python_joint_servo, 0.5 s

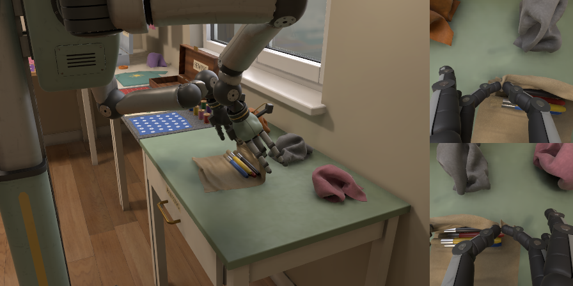R joints 93 18 -126 111 -53 -38 -92, 523 -82 842, 48 2 -88, 0 -100 -2, 0, tips 0 -10 143, 23 78 145, 0 8 144, -23 78 145. L joints 12 7 -45 105 66 -83 73, 533 80 826, 47 -2 -88, 5 -100 5, 0, tips 0 10 144, 23 -85 143, 0 -7 145, -23 -77 145. Torso joints 772. Base. Camera -33 -996 1327, 38 84 -39, 91 -41 -1
right.servo_j([1.625, 0.320, -2.203, 1.931, -0.931, -0.656, -1.604])
right.gripper.move(0.000)
right.move_thumb(0.000, -0.010, 0.143)
right.move_index(0.023, 0.078, 0.145)
right.move_middle(0.000, 0.008, 0.144)
right.move_ring(-0.023, 0.078, 0.145)
left.servo_j([0.201, 0.125, -0.783, 1.830, 1.147, -1.457, 1.274])
left.gripper.move(0.000)
left.move_thumb(0.000, 0.010, 0.144)
left.move_index(0.023, -0.085, 0.143)
left.move_middle(0.000, -0.007, 0.145)
left.move_ring(-0.023, -0.077, 0.145)
torso.move(0.772)
base.move(0.000, 0.000, 0.000)

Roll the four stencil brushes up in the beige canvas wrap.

right.servo_j([1.573, 0.287, -2.236, 2.011, -0.979, -0.874, -1.481])
right.move_thumb(0.000, -0.007, 0.142)
right.move_index(0.023, 0.077, 0.146)
right.move_middle(0.000, 0.003, 0.143)
left.servo_j([0.062, 0.127, -0.771, 1.917, 1.095, -1.261, 1.280])
left.move_thumb(0.000, 0.005, 0.142)
left.move_index(0.023, -0.089, 0.140)
left.move_middle(0.000, -0.001, 0.143)
